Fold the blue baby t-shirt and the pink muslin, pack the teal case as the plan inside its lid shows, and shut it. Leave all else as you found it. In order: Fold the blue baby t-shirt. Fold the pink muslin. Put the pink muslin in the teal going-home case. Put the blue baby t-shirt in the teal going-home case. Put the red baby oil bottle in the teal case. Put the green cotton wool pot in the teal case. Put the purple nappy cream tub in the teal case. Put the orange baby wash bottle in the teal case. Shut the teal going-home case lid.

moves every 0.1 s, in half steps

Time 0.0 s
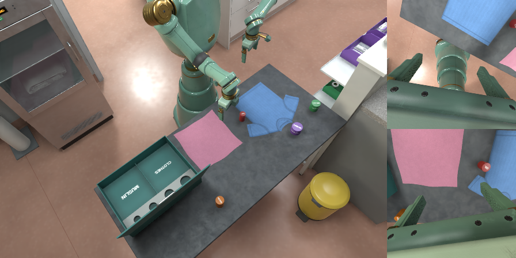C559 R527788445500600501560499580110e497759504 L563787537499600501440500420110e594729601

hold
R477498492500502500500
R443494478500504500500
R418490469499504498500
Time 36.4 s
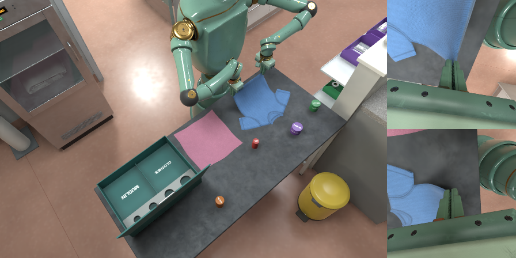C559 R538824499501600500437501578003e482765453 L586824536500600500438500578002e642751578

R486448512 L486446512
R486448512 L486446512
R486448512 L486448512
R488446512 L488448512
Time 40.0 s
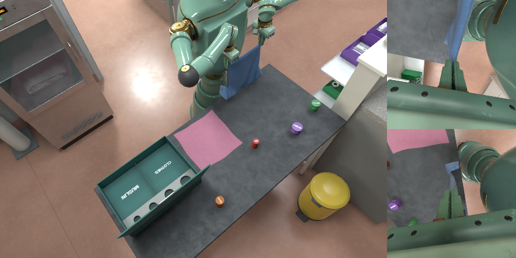C559 R530773504500600500437500578003e485723448 L578773542500600501437499578002e640710577

hold
hold
hold
hold
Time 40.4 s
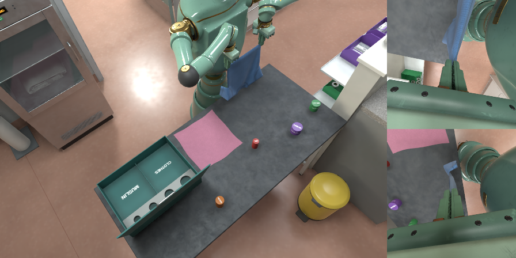C559 R530773504500600500437500578003e485723448 L578773542500600501437499578002e640710577

hold
hold
hold
hold
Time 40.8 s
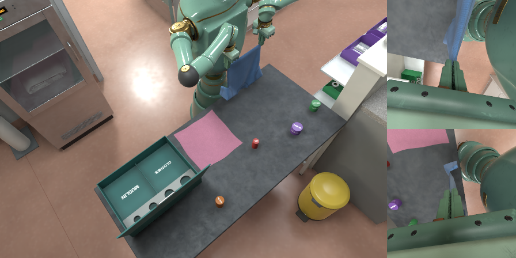C559 R530773504500600500437500578003e485723448 L578773542500600501437499578002e640710577

hold
hold
hold
hold
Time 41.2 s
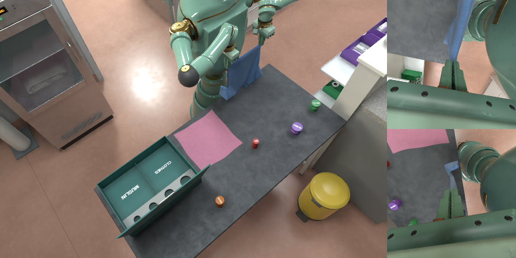C559 R530773504500600500437500578003e485723448 L578773542500600501437499578002e640710577

hold
hold
hold
hold
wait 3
